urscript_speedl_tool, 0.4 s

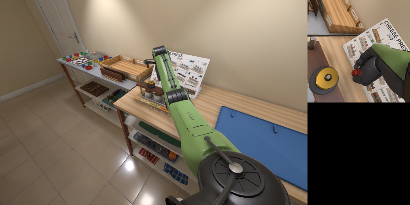R 41 403 721, 13 99 -2, -1 2 100, 16, tips 15 30 124, 24 60 126, 6 62 125, -10 43 56. Base. Head -38 41. Camera 1431, 0 66 75, 100 0 0

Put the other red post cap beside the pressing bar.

speedl(in_tool([0.224, 0.004, -0.124, -0.13, 0.01, -0.65]), a=5)
rq_move(251)
set_thumb([0.000, 0.000, 0.000])
set_index([0.000, 0.000, 0.000])
set_middle([0.000, 0.000, 0.000])
set_ring([0.000, 0.000, 0.000])
set_base([0.000, 0.000, 0.000])
set_head([0.00, 0.00])
